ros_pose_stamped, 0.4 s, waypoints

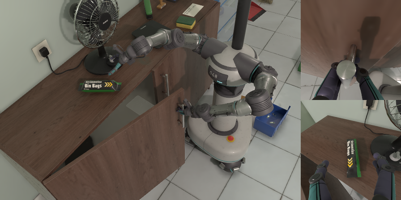R 506 -264 935, 54 -59 -60, -73 -68 0, 81, tips 0 -47 96, 8 45 97, -8 45 97. L 341 -39 683, 8 -86 -50, -100 -9 0, 0, tips 0 -14 88, 8 10 90, -8 9 93. Camera 938 554 1728, -39 -53 -75, -73 68 -10
right_pose: {position: {x: 0.5056, y: -0.2643, z: 0.9350}, orientation: {x: 0.819, y: -0.358, z: 0.411, w: 0.180}}
right_gripper: {position: 0.0805}
right_thumb: {thumb_x: 0.0000, thumb_y: -0.0466, thumb_z: 0.0963}
right_index: {index_x: 0.0076, index_y: 0.0454, index_z: 0.0968}
right_middle: {middle_x: -0.0076, middle_y: 0.0450, middle_z: 0.0967}
left_pose: {position: {x: 0.3412, y: -0.0389, z: 0.6830}, orientation: {x: 0.640, y: -0.582, z: 0.371, w: 0.337}}
left_gripper: {position: 0.0000}
left_thumb: {thumb_x: 0.0000, thumb_y: -0.0142, thumb_z: 0.0876}
left_index: {index_x: 0.0076, index_y: 0.0095, index_z: 0.0902}
left_middle: {middle_x: -0.0076, middle_y: 0.0086, middle_z: 0.0930}

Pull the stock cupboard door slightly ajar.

right_pose: {position: {x: 0.5060, y: -0.2643, z: 0.9348}, orientation: {x: 0.820, y: -0.357, z: 0.411, w: 0.178}}
right_gripper: {position: 0.0811}
right_thumb: {thumb_x: 0.0000, thumb_y: -0.0461, thumb_z: 0.0959}
right_index: {index_x: 0.0076, index_y: 0.0455, index_z: 0.0968}
right_middle: {middle_x: -0.0076, middle_y: 0.0460, middle_z: 0.0967}
left_pose: {position: {x: 0.3410, y: -0.0333, z: 0.6830}, orientation: {x: 0.641, y: -0.581, z: 0.372, w: 0.336}}
left_gripper: {position: 0.0153}
left_thumb: {thumb_x: 0.0000, thumb_y: 0.0193, thumb_z: 0.0992}
left_index: {index_x: 0.0076, index_y: -0.0250, index_z: 0.0982}
left_middle: {middle_x: -0.0076, middle_y: -0.0218, middle_z: 0.0991}
